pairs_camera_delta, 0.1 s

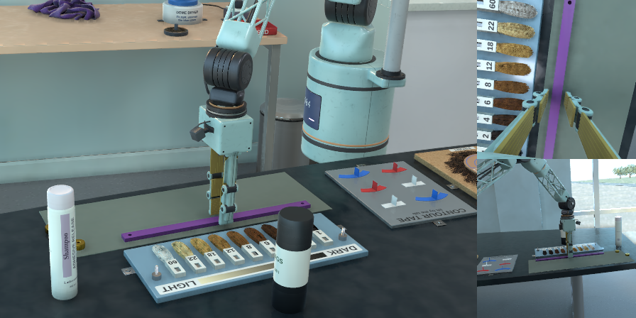R -40 117 1792, -5 92 39, -44 -37 82, 41. Camera 839, 5 -92 -39

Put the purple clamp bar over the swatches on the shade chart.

position x=+0 y=+7 z=+3 rotation rx=-0.1 ry=+0.0 rz=+0.1
